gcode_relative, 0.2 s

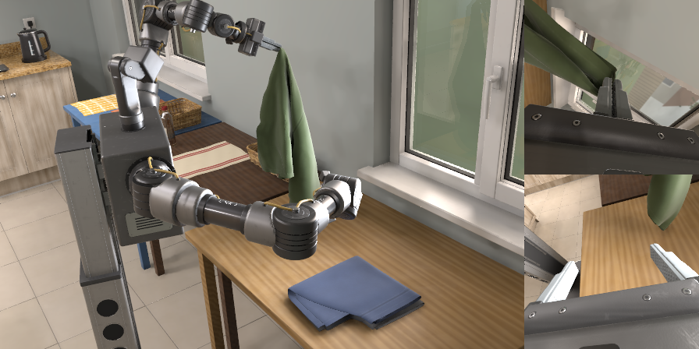R 493 -151 1011, -27 82 -50, 95 31 0, 110. L 548 238 1411, 87 12 -47, 43 24 87, 3. Base. Camera 41 -1547 1836, 21 88 -43, 96 -26 -8

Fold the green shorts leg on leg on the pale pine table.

T2 G91 G1 X-0.3 Y-0.1 Z0.1 A0.0 B0.0 C0.0 S0.0
